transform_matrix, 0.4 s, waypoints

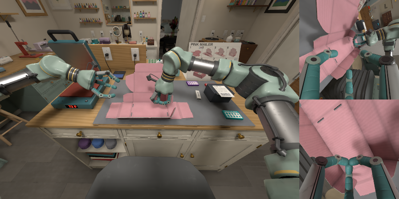R 512 -38 934, -1 21 -98, 52 -84 -18, 1, tips 0 -10 132, 7 4 133, -7 4 133. L 513 182 1030, 14 -87 -47, 14 -45 88, 65, tips 0 41 147, 35 -20 147, -35 -20 147. Base. Head 1 41. Camera 111 3 1308, 75 1 -66, 2 -100 0
right matrix: 0.857 0.515 -0.011 0.512 0.506 -0.837 0.206 -0.038 0.097 -0.182 -0.978 0.934; gripper: 0.001; thumb: 0.000 -0.010 0.132; index: 0.007 0.004 0.133; middle: -0.007 0.004 0.133
left matrix: 0.980 0.137 0.142 0.513 0.190 -0.454 -0.871 0.182 -0.054 0.881 -0.471 1.030; gripper: 0.065; thumb: 0.000 0.041 0.147; index: 0.035 -0.020 0.147; middle: -0.035 -0.020 0.147
base: 0.000 0.000 0.000
head: 0.018 0.714

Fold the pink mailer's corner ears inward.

right matrix: 0.857 0.516 -0.009 0.512 0.506 -0.837 0.208 -0.028 0.100 -0.183 -0.978 0.881; gripper: 0.000; thumb: 0.000 -0.005 0.131; index: 0.002 0.001 0.130; middle: -0.001 0.001 0.130
left matrix: 0.870 0.417 0.264 0.510 0.393 -0.264 -0.881 0.197 -0.297 0.870 -0.394 1.032; gripper: 0.074; thumb: 0.000 0.045 0.147; index: 0.039 -0.023 0.147; middle: -0.039 -0.023 0.147
base: 0.000 0.001 0.000
